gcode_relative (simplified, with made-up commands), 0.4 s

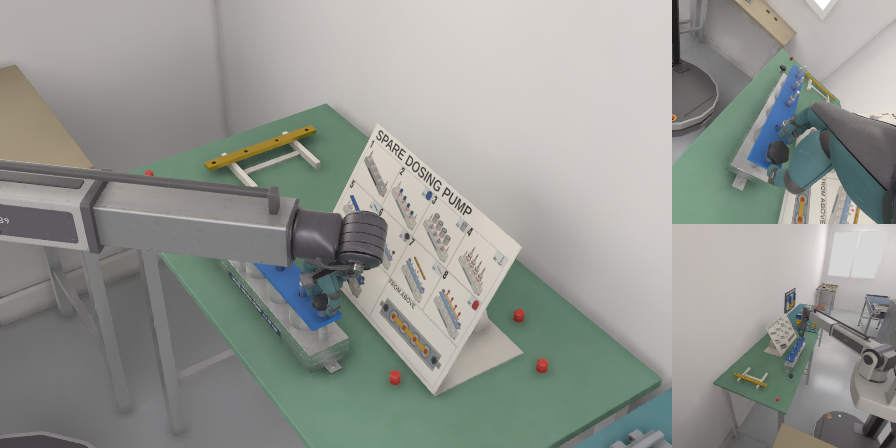R 619 -372 141, 0 0 -100, 4 100 0, 42, tips 15 19 121, 24 76 123, 6 76 122, -8 31 78, -18 33 70. Base. Camera 86 -1389 1220, 38 68 -63, 87 -49 -1

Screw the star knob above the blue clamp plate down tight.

G91 G1 X-0.4 Y0.0 Z-0.1 A0.1 B0.1 C-13.8 S14.8
M100 (thumb) 1.9 14.8 -3.3
M100 (index) 0.0 -7.2 0.0
M100 (middle) 0.0 -6.9 -1.0
M100 (ring) 0.0 0.0 -2.2
M100 (little) 0.2 -0.7 -1.0
